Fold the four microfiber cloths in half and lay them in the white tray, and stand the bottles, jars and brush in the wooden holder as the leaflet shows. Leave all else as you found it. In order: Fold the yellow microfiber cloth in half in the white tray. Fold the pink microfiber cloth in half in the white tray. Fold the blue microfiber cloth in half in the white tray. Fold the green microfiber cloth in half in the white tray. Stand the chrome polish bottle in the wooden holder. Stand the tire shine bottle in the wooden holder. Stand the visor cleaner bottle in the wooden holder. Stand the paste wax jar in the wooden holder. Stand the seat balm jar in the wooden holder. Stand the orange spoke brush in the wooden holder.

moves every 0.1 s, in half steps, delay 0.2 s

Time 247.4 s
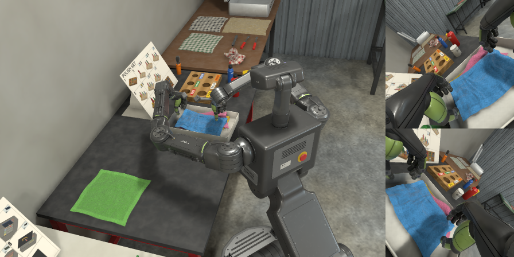C538 R508776626500600505499495600040t515519624i521574625m504574625r487575621l472576609e576715630 L462776638500600502457502410040t515481624i521426625m504425625r487425622l473424609e453745543

B485507563
B487507555
B490506543
B494503527
B498501512
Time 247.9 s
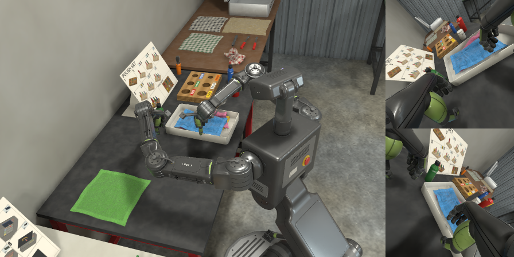C538 R488776601499600505477495597040t515519624i521574625m504574625r487575621l472576609e554715620 L441776602500600503478503403040t515481624i521426625m504425625r487425622l473424609e453745508

B500501509
B502503520
B503505536
B504508550
B505510560
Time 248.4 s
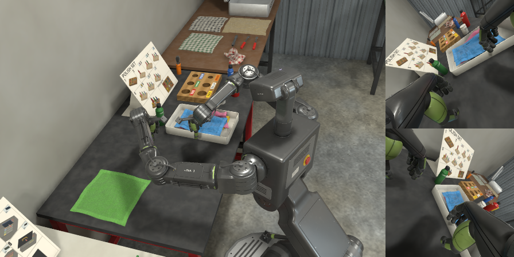C538 R481776594499600504470495595040t515519624i521574625m504574625r487575621l472576609e545715617 L434776592500600502485502401040t515481624i521426625m504425625r487425622l473424609e453745498

B505511567
B505511572
B505511573
B505510571
B505510566
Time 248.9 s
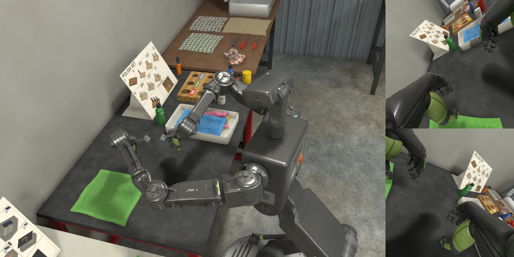C538 R459776564498600504447495585040t515519624i521574625m504574625r487575621l472576609e515715604 L413776550499600503511503401040t515481624i521426625m504425625r487425622l473424609e456745465

B504509558
B503507547
B502505534
B502503519
hold
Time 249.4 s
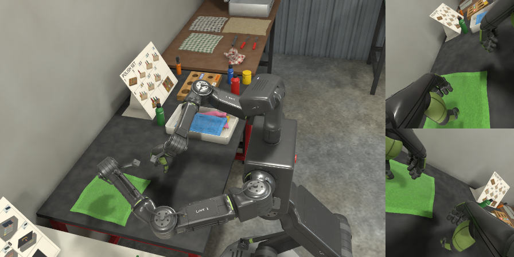C538 R447776538497600504431495572040t515519624i521574625m504574625r487575621l472576609e494715588 L405776515499600503530503405040t515481624i521426625m504425625r487425622l473424609e464745440

hold
hold
hold
hold
R486502506499494498500t500496500i500504500m500505500r500504500l500505500 L493502494498494499500t500504500i500496500m500496500r500496500l500495500
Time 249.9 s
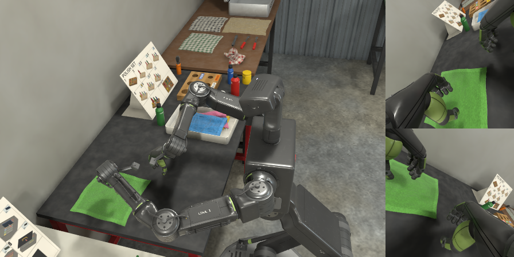C538 R447776537497600504430495572040t515519624i521574625m504574625r487575621l472576609e493715587 L405776514499600502531503405040t515481624i521426625m504425625r487425622l473424609e465745439

R466506515497488497500t500493500i500507500m500507500r500507500l500507500 L483504489498488499500t500506500i500493500m500494500r500494500l500493500
R450508521495480496500m500507500l500507500 L473508486499480498500t500506500m500494500r500494500
R439510521497474497500t500495500i500505500m500505500r500505500l500505500 L470510483499472498500t500505500i500495500m500495500r500495500l500496500
R435512520498470499500t500495500i500505500m500505500r500505500l500505500 L470510481498470499500t500505500i500495500m500495500r500495500l500495500
R436510518498468499500t500495500i500505500m500505500r500505500 L471510479499470502500t500505500m500495500r500495500
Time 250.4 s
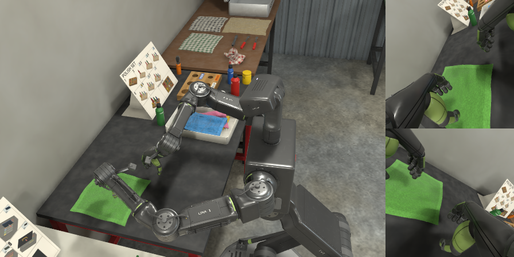C538 R436778541500600501421499561053t515513624i521581625m504581625r487582621l472584609e493718591 L400778511500600501545501411053t515487624i521419625m504419625r487419622l472416609e465745440

R436510518500468500500t500494500i500506500m500506500r500506500 L472510481499470502500t500506500i500494500m500494500r500494500l501497500
R436510518499470502500l500503499 L474510482500468500500l500497499
R435512516499470502500t500494500i500505500m500505500r500505500l500505499 L474510484500468500500t500506500i500494500m500495500r500494500l500495498
R433512515499470502500 L475512484499470502500m500496500
R431510513499468502500r500503500l500503499 L477512487499470502500
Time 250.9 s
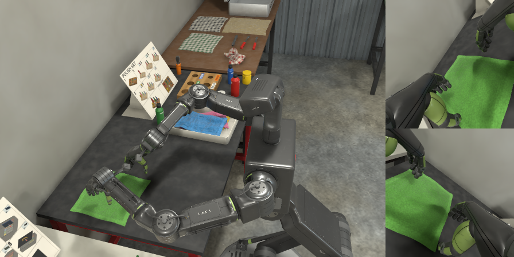C538 R418782545500600501407500536068t515505624i521588625m504589625r487589621l472590609e493723593 L391782505500600501569501427068t515494624i521411625m504411625r487411622l472410609e465745439

R434510512499470502500t500499500 L479510487500470500500
R446508507499476502500 L484506491500476500500
R463504504499482504500 L489502495499482502500
R483500501499490504500 L496500499
hold
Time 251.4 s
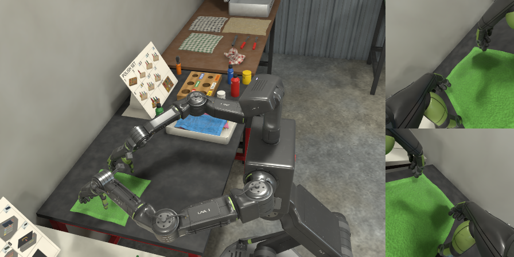C538 R402785548499600501401499512073t515502624i521591625m504591625r487592621l472593608e490729588 L385785502499600501584501446073t515497624i521409625m504409625r487408622l472407607e465745440

R502498501500500500500
L504496501500500500500
hold
L501498502
R504504501 L503504503
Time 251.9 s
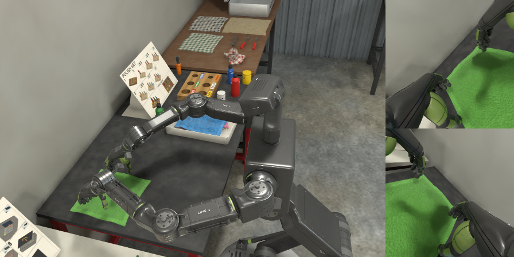C538 R401785548499600500401499511073t515502624i521591625m504591625r487592621l472593608e490730588 L385785502499600500585501447073t515497624i521409625m504409625r487408622l472407607e465745440

R505512504 L505512504
R505520506499500502500 L505522504e499506504
R505526506 L503526505e501506504
R505526504 L503526503501500498500
R504524501 L505524504
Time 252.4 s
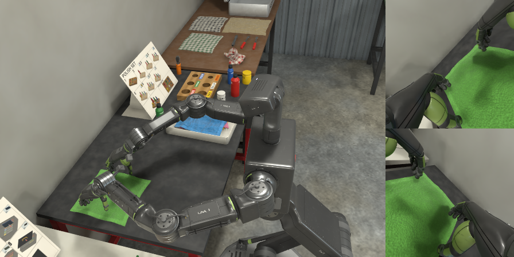C538 R401789549498600500401498511073t515502624i521591625m504591625r487592621l472593608e490732589 L385789503499600501585501447073t515497624i521409625m504409625r487408622l472407607e465747440

R504522501 L504522501
R504520501 L502520501
R504514501 L502516501
R502510501 L504510501
R502504501
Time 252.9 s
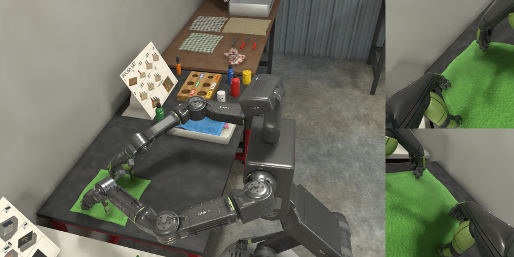C538 R401796549498600500401498511073t515502624i521591625m504591625r487592621l472593608e490735589 L385796503500600501585501447073t515497624i521409625m504409625r487408622l472407607e465750441

hold
hold
R504500501 L502498501
R504502501 L502502501
R502504501 L503504503
R502504501 L503504503
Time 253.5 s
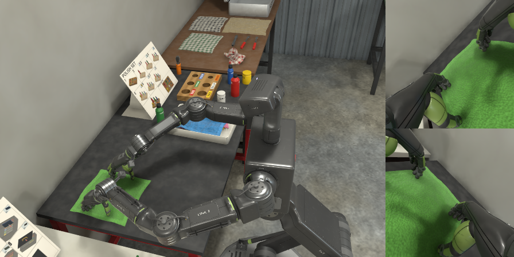C538 R401797549498600500401498511073t515502624i521591625m504591625r487592621l472593608e490736589 L386797503500600501585501447073t515497624i521409625m504409625r487408622l472407607e465750441

R502504501 L502504501
R503502503 L502504499
R504504501 L504504501
L502504501
R502504501502500501500i500501501 L502506501498500499500
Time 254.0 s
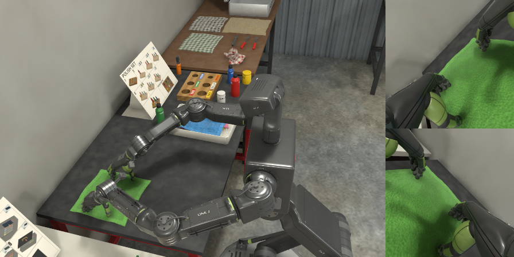C538 R401798549498600500401498511073t515502624i521591625m504591625r487592621l472593608e490736588 L386798503500600501585501447073t515497624i521409625m504408625r487408622l472407607e465751441

Rm500500501
R501506502t500502500i500498500m500498500r500498500l501497501 Lt500495500i500502500m500501500r500507500l500505502
Rt500505500i500496500m500499500r500493500l500494502 Lt501490500i500505500m500502500
Rt501512501i499493500m500497500 L504508501t501487500i500506500m500503500
Rt501519500i499491500m500495500l500496501 Lm500504500l500503500
